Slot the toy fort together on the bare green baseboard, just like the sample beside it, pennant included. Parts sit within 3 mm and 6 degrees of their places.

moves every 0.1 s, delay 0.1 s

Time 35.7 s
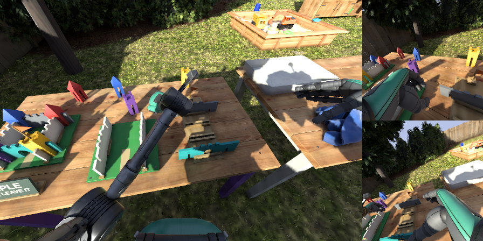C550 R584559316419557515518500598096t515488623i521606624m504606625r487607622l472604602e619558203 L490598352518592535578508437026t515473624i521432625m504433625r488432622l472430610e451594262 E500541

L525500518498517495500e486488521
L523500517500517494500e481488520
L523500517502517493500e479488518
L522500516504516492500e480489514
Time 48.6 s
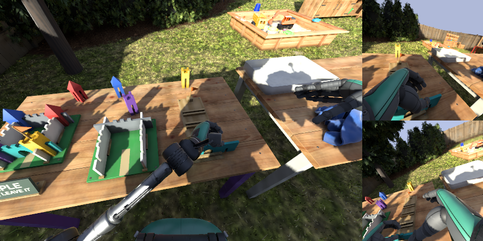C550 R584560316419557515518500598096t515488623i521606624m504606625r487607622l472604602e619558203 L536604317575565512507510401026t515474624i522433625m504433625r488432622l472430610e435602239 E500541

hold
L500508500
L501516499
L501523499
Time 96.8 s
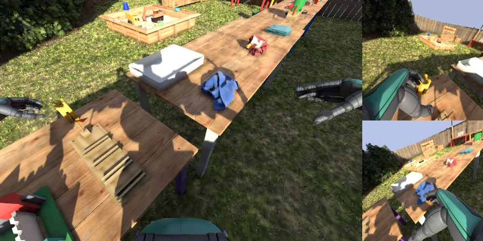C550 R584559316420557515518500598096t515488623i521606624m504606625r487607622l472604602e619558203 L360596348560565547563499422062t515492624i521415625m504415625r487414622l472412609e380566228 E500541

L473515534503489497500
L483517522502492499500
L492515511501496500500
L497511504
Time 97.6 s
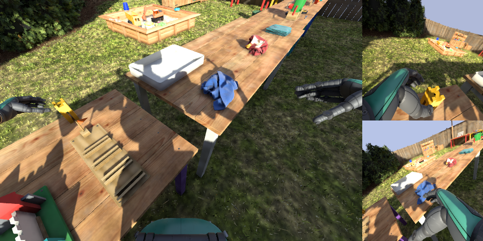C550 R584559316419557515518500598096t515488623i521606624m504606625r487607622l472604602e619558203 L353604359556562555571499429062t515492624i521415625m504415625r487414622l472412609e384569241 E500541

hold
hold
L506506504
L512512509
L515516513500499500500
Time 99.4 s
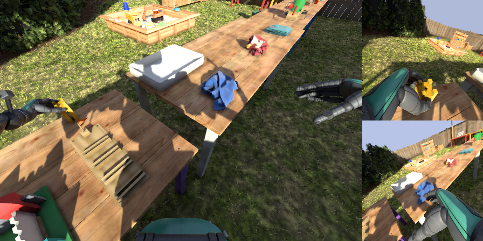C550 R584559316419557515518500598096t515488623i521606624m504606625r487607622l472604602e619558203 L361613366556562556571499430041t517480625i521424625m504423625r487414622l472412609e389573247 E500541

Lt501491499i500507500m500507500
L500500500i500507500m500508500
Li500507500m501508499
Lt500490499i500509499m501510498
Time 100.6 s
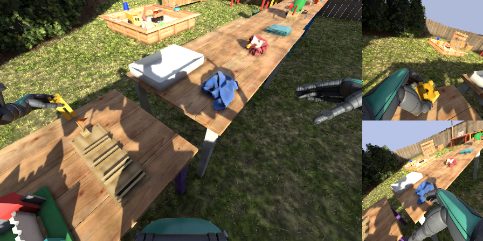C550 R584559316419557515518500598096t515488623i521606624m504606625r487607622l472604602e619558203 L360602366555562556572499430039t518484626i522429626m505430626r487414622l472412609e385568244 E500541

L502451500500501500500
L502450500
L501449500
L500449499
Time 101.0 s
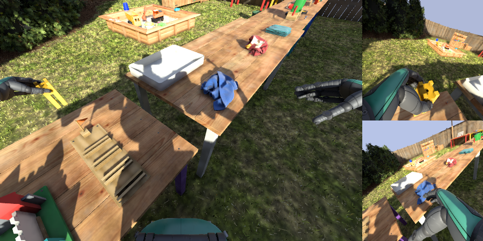C550 R584559316419557515518500598096t515488623i521606624m504606625r487607622l472604602e619558203 L361581366555562556571499430039t518484626i522429626m505430626r487414622l472412609e379560242 E500541

L500450499
L500453499
L501457499
L501467500
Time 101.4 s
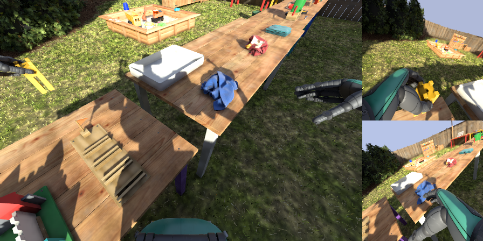C550 R584559316419557515518500598096t515488623i521606624m504606625r487607622l472604602e619558203 L361561366555562556571499430039t518484626i522429626m505430626r487414622l472412609e377552243 E500541

L500477500
L500488500
hold
hold
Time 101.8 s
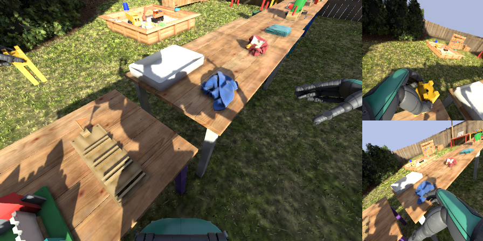C550 R584559316419557515518500598096t515488623i521606624m504606625r487607622l472604602e619558203 L361554366555562556571499430039t518484626i522429626m505430626r487414622l472412609e376550244 E500541

hold
B500500501
B499498506
B498496513
L500499499 B497494520
B496492527
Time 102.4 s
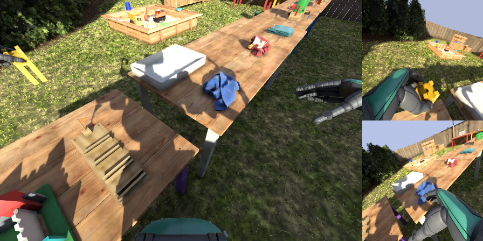C550 R584559316420558515518500598096t515488623i521606624m504606625r487607622l472604602e620558204 L361555366555562556571499430039t518484626i522429626m505430626r487414622l472412609e377550243 E500541

B496489533
B495487540
B494486546
B493484551
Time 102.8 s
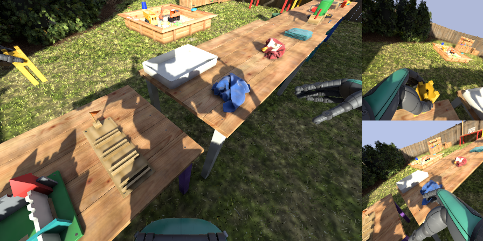C550 R584559316419557515518500598096t515488623i521606624m504606625r487607622l472604602e620558205 L361555366555562556571499430039t518484626i522429626m505430626r487414622l472412609e377550241 E500541

B493482556
B492481562
B491479567
B491478571
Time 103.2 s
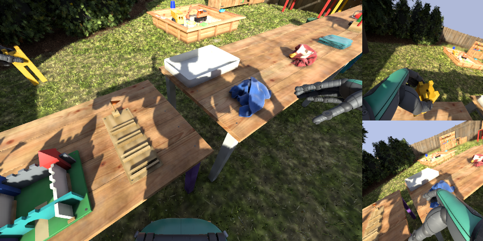C550 R584559316419557515518500598096t515488623i521606624m504606625r487607622l472604602e621558206 L361555366555562556571499430039t518484626i522429626m505430626r487414622l472412609e377550240 E500541

B491476574
B491475578
B490475580
B490474582
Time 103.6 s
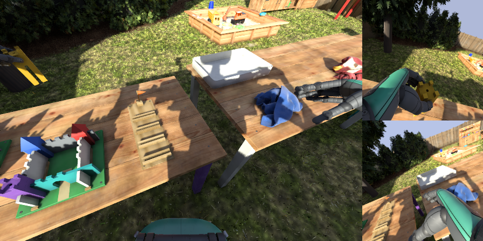C550 R584559316419557515518500598096t515488623i521606624m504606625r487607622l472604602e621558206 L361555366555562556571499430039t518484626i522429626m505430626r487414622l472412609e377550240 E500541

B490474584
B490473586
B490473586
B490473585
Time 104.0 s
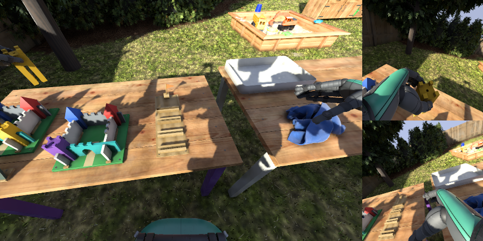C550 R584559316420558515518500598096t515488623i521606624m504606625r487607622l472604602e621558207 L361555366555562556571499430039t518484626i522429626m505430626r487414622l472412609e377550240 E500541

B490473584
L500499500499500500500 B489474583
B490474582
B490475580
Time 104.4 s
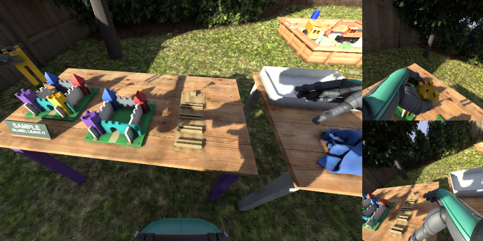C550 R584559316419557515518500598096t515488623i521606624m504606625r487607622l472604602e621558207 L361554366556562555571499430039t518484626i522429626m505430626r487414622l472412609e377550240 E500541

B491476577
B491477573
B491478569
B492480565
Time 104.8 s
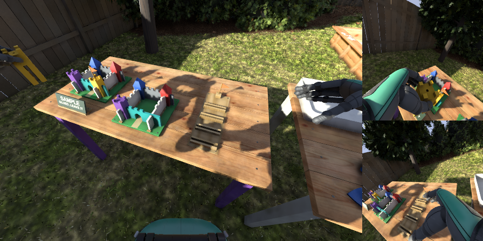C550 R584559316419557515518500598096t515488623i521606624m504606625r487607622l472604602e621558206 L361554366555562555571499430039t518484626i522429626m505430626r487414622l472412609e377550241 E500541

B493481560
B493483555
B493485549
L500500500 B494487543
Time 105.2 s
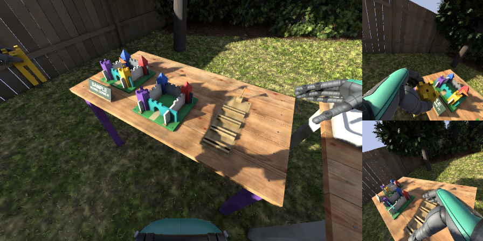C550 R584560316419557515518500598096t515488623i521606624m504606625r487607622l472604602e620558205 L361554366555562555571499430039t518484626i522429626m505430626r487414622l472412609e376550242 E500541

B495488537
B496490531
B497492525
B497495518
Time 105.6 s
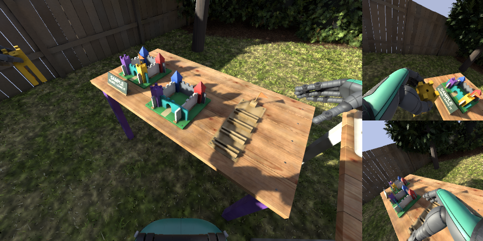C550 R584559316419557515518500598096t515488623i521606624m504606625r487607622l472604602e620558204 L361554366555562555571499430039t518484626i522429626m505430626r487414622l472412609e376550244 E500541

B498497510
hold
hold
hold
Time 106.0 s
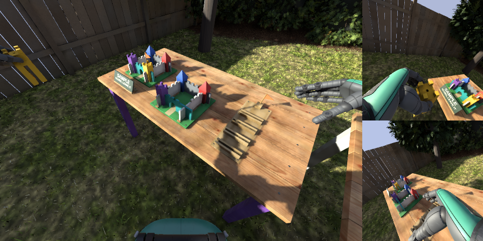C550 R584559316419557515518500598096t515488623i521606624m504606625r487607622l472604602e619558204 L361554366555562555571499430039t518484626i522429626m505430626r487414622l472412609e376550245 E500541

hold
hold
L502499499
L511502500500502500500
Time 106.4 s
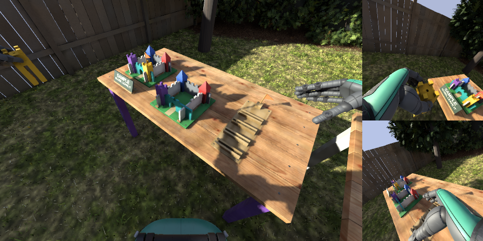C550 R584559316419557515518500598096t515488623i521606624m504606625r487607622l472604602e619558203 L361554366555562555571499430039t518484626i522429626m505430626r487414622l472412609e376550244 E500541

L523504501500505500500
L536507502500508500500
L546509502500509500500
L552510501500510500500
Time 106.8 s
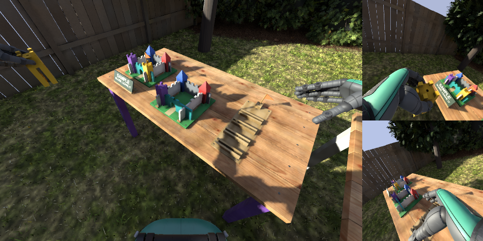C550 R584559316419557515518500598096t515488623i521606624m504606625r487607622l472604602e619558203 L375558367561562550564499423039t518484626i522429626m505430626r487414622l472412609e377553243 E500541

L553510501500511500500
L553510502500511500500
L553510502501511500500
L552510502501509500500
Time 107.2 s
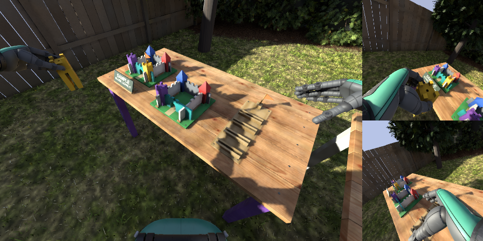C550 R584559316420557515518500598096t515488623i521606624m504606625r487607622l472604602e619558203 L398562367567562540551499414039t518484626i522429626m505430626r487414622l472412609e379557245 E500541

L552510501500508500500
L553510501500506500500e506508508
L553510501500505500500
L553511501
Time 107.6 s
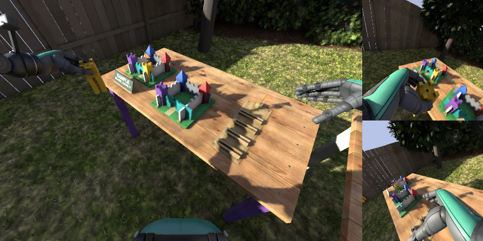C550 R584559316420557515518500598096t515488623i521606624m504606625r487607622l472604602e619558203 L421567367571563533543500410039t518484626i522429626m505430626r487414622l472412609e382562248 E500541

L553510501
L553510500500499500500
L553510500500498500500
L554511500500496499500
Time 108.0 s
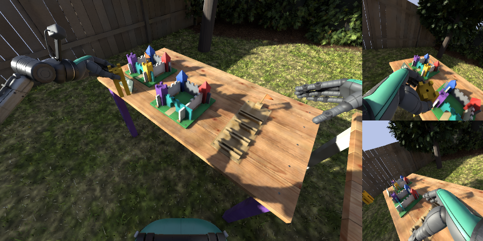C550 R584559316420558515518500598096t515488623i521606624m504606625r487607622l472604602e619558203 L444571367570563534543500410039t518484626i522429626m505430626r487414622l472412609e389569254 E500541

L554511500500494499500
L554510500500492500500
L553510500500490500500
L553510501501489500500
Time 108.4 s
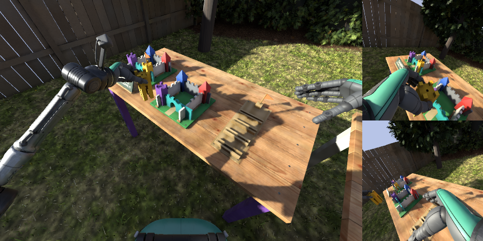C550 R584559316420558515518500598096t515488623i521606624m504606625r487607622l472604602e619558203 L468576367566562542553499415039t518484626i522429626m505430626r487414622l472412609e403579261 E500541

L554511501501488500500
L554511500500488500500e549514518
L553511500500488501500e549509517
L551511500500489501500e549506514
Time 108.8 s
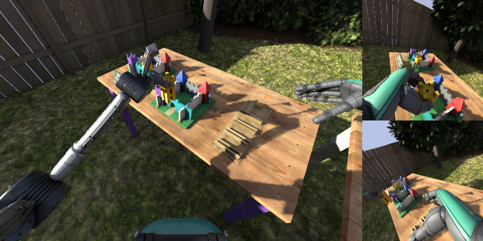C550 R584559316420558515518500598096t515488623i521606624m504606625r487607622l472604602e619558203 L491580368558562553567500426039t518484626i522430626m505430626r487414622l472412609e424586269 E500541

L546514500500490500500e541501513
L530515500500493500500e520496511
L513515500e506497505
L503510500500499500500e501500500
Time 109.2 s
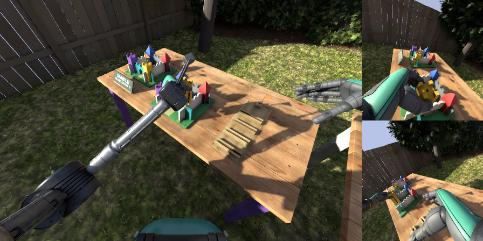C550 R584560316419557515518500598096t515488623i521606624m504606625r487607622l472604602e619558203 L504586368551562559575501434039t518484626i522430626m505430626r487414622l472412609e435586272 E500541

L500505499
hold
L500500500
hold
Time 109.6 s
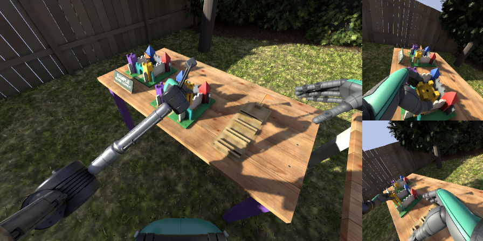C550 R584560316419557515518500598096t515488623i521606624m504606625r487607622l472604602e619558203 L505588368551562559575501434039t518484626i522430626m505430626r487414622l472412609e435586272 E500541

hold
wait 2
L499504501500501500500
L498508503499503499500
L498509503
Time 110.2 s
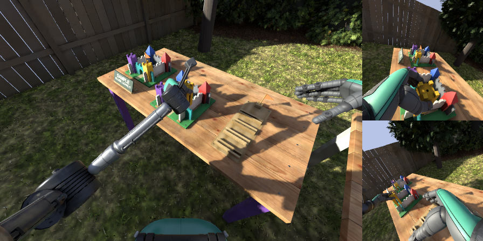C550 R584560316419557515518500598096t515488623i521606624m504606625r487607622l472604602e619558203 L505589368552562558574501433039t518484626i522430626m505430626r487414622l472412609e434587272 E500541

L499509501
L500509499
L500510499
L499515500
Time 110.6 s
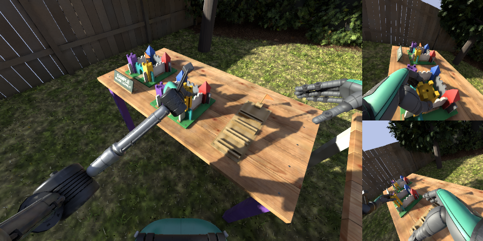C550 R584560316419557515518500598096t515488623i521606624m504606625r487607622l472604602e619558203 L504593369553562557573500432039t518484626i522430626m505430626r487414622l472412609e434588270 E500541

L499521500
L499524500e498503495
L500523500e498502496
L499519500e499503497
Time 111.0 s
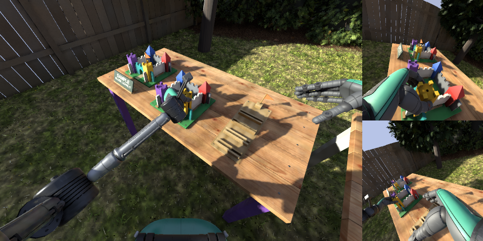C550 R584560316419557515518500598096t515488623i521606624m504606625r487607622l472604602e619558203 L504603369554562557573500432039t518484626i522430626m505430626r487414622l472412609e434589268 E500541

L499515500e500503497
L499511500
L500507500
hold
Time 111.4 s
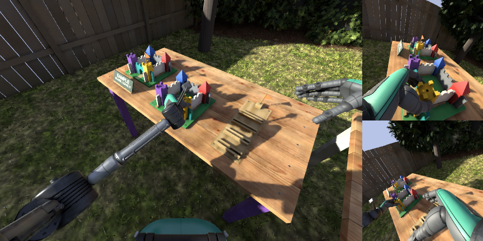C550 R584559316419557515518500598096t515488623i521606624m504606625r487607622l472604602e619558203 L504609369554562557573500432039t518484626i522430626m505430626r487414622l472412609e434590267 E500541

hold
hold
L500500500
R501501501t500502501i500498501m500497500r500497500l500498501 Lt500490499i500499500m499499500
R504506506501502499500t500508501i500492501m500492500r500492500l500494503 Lt500497500i500499500m500499500
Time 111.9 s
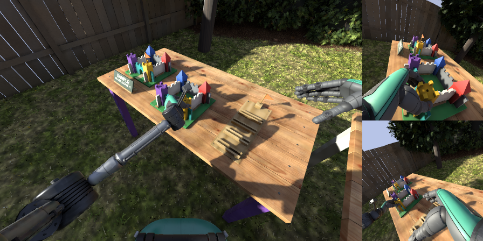C550 R584560316419557515518500598096t515488623i521605624m504606625r487606622l472604602e619558204 L504609369554562557573500432040t518484626i522429626m505429626r487414622l472412609e434590267 E500541

R509512514501504499500t500511501i500489501m500488500r500488500l500492504 L499500500t500501500r500499500
R515520523502505498500t500512500i500487500m500488500r500488500 Lt500502500r500498500l500498500
R519526529503507498500t500512500i500489500m500488500r500488500l500496502 Lt500503500i500499500m500499500r500497500
R522530532503508498500t500513500i500488500m500488500r500488500l501493503 Lt500503500i500498500m500498500r500497500l501500500
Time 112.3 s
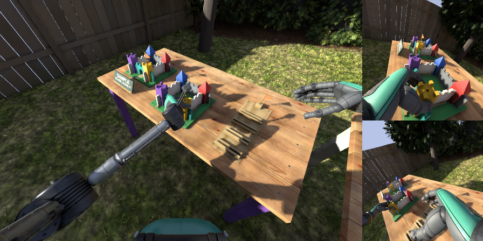C550 R590568325422559522525497597074t515502624i521590625m504592625r488592622l472596606e621557207 L504609369554562557573500432043t518486626i522428626m505428626r487412622l472410609e434590267 E500541

R523531533503508497500t500514500i500488500m500488500r500488500l501488503e507492518 L499498499t499505500i500493500m500493500r500494500l500496498
R522531533503509497500t500513500i500488500m500488500r500488500l500484502e508489520 L494492493t498508499i500489500m500488499r500490500l500491496
R521531533504509497500t500511500i500488500m500488500r500488500l500487501 L488485486t498506499i500489500m500489499r500491500l499491497
R521531534504509497500t500509500i500488500m500488500r500488500l500490500 L480480480499500502500t498502499r500496500l500496499
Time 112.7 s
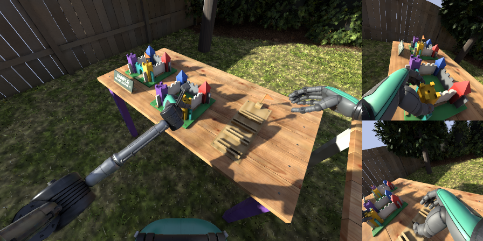C550 R600581340427560533536492593044t515518624i521576626m504577625r488577622l472580609e624553216 L501606366553562557573500432061t517493625i522417626m505417626r487403622l472403606e430590265 E500541

R522530534503509497500t500509500i500495500m500490500r500495500l500489500 L474475476497501504500i499497500r500501500l500501501
R523531534503509497500t500507500i500494500m500495500r500495500 L467475476493501507500r500503500l500504502e470491496
R524531534504509497500t500502500i500497500m500497500r500497500l500496500 L462478476489502511500t499499500r500504500l500504502e469486500
R522531534504509497500t500499500i500499500m500499500l500498500 L459478477487502513500r500504500l500504502e471485502
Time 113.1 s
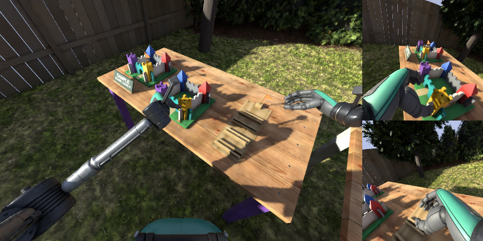C550 R611594355434561545546486587026t515526624i521567626m504568625r488569622l472569609e623557229 L487597356547572550572501431063t515492625i521414626m505415625r487404622l472405607e418588263 E500541

R520531534503509497500t500505499i500496499m500497499r500498500 L458479477486503513500r500505500l500504501e474485503
R520530534503509497500t500502500i500499500m500499500 L458479477487504512500r500505500l500504501e472483500
R518527531503508497500t500504499i500497499 L457479477489505510500r500505500l500504501
R512521523502506498500t500499500i500501500 L455479476492506507500r500504500l500503501
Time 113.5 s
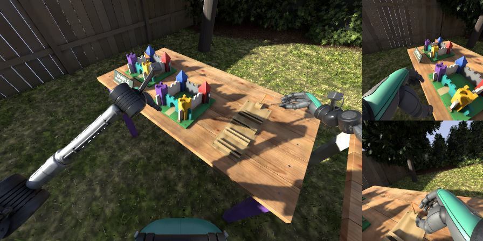C550 R620607369443561555556480581022t515528624i521565625m504566625r488567622l472569610e614570242 L469588345536587534569500428063t515492625i521414626m505415625r487410622l472410609e406581262 E500541

R507514515501504498500 L454480475494508503500r500504500
R504507508501503499500 L453481474497511498500
R502503504 L455481475501513495500e449467448
L462484479503512493500e454459446
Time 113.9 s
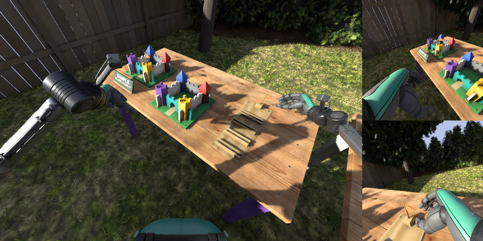C550 R623611374446561558559478578024t515527624i521566625m504566625r488567622l472569610e610573248 L449580335541588525557496418063t515492625i521414626m505415625r487414622l472412609e387571246 E500541

L471486483503511492500e470468450
L476487486504511491500e491494452
L473488486506511490500e507516452
L468488485506511488500
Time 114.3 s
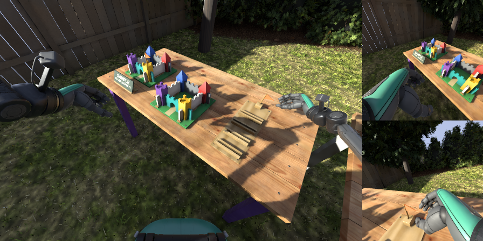C550 R623611374446561558559478578024t515527624i521566625m504566625r488567622l472569610e609573248 L437575328557579522542495409063t515492625i521414626m505415625r487414622l472412609e380566225 E500541

L466488484506511488500
L467488484507511488500
L469489485507511488500
L472490487506511489500
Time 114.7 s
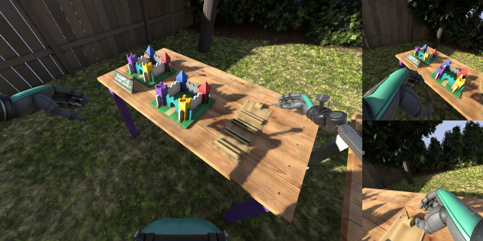C550 R623611374446561558559478578024t515527624i521566625m504566625r488567622l472569610e610573248 L424569321574565518526498404063t515492625i521414626m505415625r487414622l472412609e388576213 E500541

L479493490504509492500
L487495493503506494500
L494497496
hold
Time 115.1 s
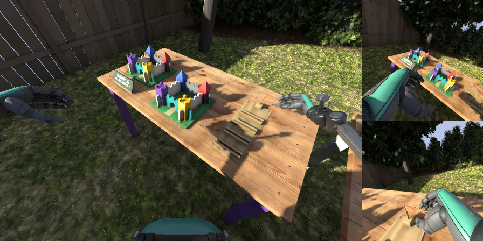C550 R623611374446561558559478578024t515527624i521566625m504566625r488567622l472569610e610573248 L418567318581557514517500401063t515492625i521414626m505415625r487414622l472412609e391579212 E500541

hold
hold
R499498504500498500500
R496498509500495500500
R489499514501496500500
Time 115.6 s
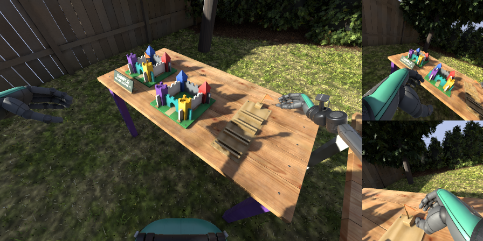C550 R623611375445561557557478579024t515527624i521566625m504566625r488567622l472569610e608573251 L418567318581557514517500401063t515492625i521414626m505415625r487414622l472412609e391579212 E500541

R483502517501498500500
R483503516500499499500
R486502514
R489502511500500500500
